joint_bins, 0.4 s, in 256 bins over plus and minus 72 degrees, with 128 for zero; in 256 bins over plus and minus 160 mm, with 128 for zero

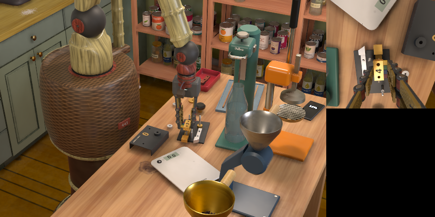R joints -13 5 44 109 1 21 -107, 431 99 56, 1 1 -100, -87 -50 -1, 30. Torso joints 262. Camera 1482 -1096 1116, -59 61 -53, 72 70 -1

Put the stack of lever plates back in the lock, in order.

128 130 129 127 128 126 128 44 128
